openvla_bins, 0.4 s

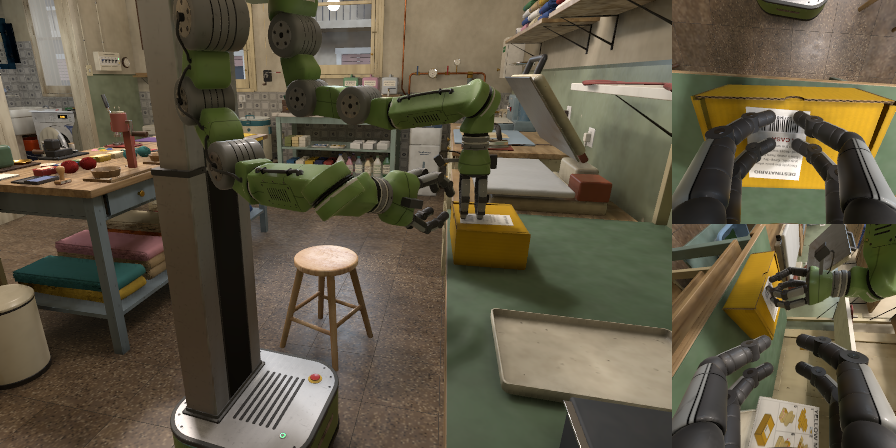R 192 -41 798, 78 3 62, 19 -96 -19, 27, tips 18 -22 146, 18 22 146, -18 21 147, -18 -21 147. L 321 -30 1006, 4 95 31, 21 -31 93, 19, tips 18 17 146, 18 -17 146, -18 -17 147, -18 17 146. Base. Camera 1218, 0 -94 -33

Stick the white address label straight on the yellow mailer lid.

129 128 128 128 128 128 56 128 128 128 128 128 128 128 128 128 128 128 128 129 118 124 128 128 128 38 128 128 128 128 128 128 128 128 128 128 128 128 128 128 128
